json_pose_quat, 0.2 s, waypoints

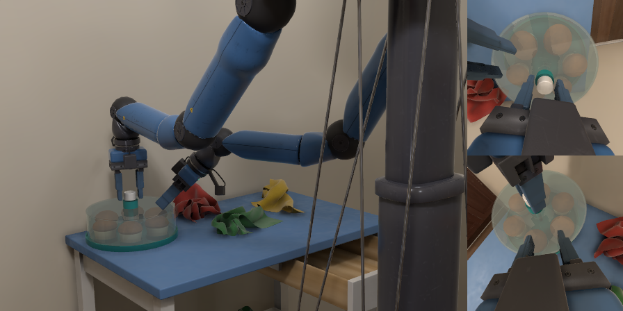R 589 178 920, 50 50 -71, 71 -70 0, 50. L 644 254 938, 0 0 -100, 30 95 0, 44. Base. Camera -984 1012 1401, 81 -55 -20, -56 -83 -3
{"right": {"position": [0.589, 0.178, 0.920], "rotation": [0.147, -0.853, -0.356, -0.352], "gripper": 0.050}, "left": {"position": [0.644, 0.254, 0.938], "rotation": [0.001, 0.151, 0.989, 0.002], "gripper": 0.044}, "base": [0.000, 0.000, 0.000]}

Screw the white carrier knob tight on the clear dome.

{"right": {"position": [0.589, 0.177, 0.917], "rotation": [0.146, -0.855, -0.355, -0.348]}, "left": {"position": [0.644, 0.254, 0.937], "rotation": [0.001, 0.108, 0.994, 0.002]}}
